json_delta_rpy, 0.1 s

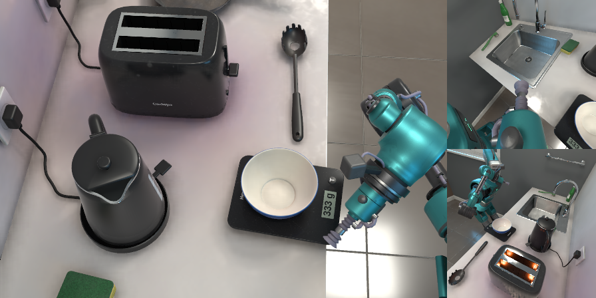R 330 -148 1222, 59 64 -49, 72 -70 -5, 40. Camera 421 149 1988, 8 -49 -87, -99 -10 -4

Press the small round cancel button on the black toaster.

{"arm": {"position": {"x": 14.3, "y": -9.7, "z": -1.7}, "rotation": {"roll": 1.1, "pitch": 0.4, "yaw": -3.5}}}
